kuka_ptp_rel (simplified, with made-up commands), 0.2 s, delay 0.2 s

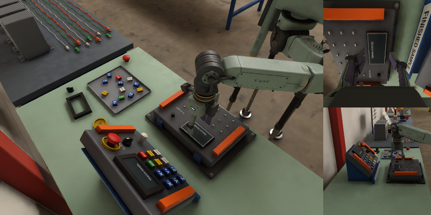R joints -45 106 82 87 74 98 48, 774 0 110, 1 0 -100, 100 -3 1, 66. Torso joints 573. Base. Camera 1135 238 716, -41 -49 -77, -74 67 -3

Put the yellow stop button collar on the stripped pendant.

PTP_REL {A1 -0.09, A2 -0.03, A3 -0.03, A4 0.01, A5 -0.01, A6 -0.01, A7 0.07}
SET_base({forward 6.4, left -12.4, turn_left 0.00})
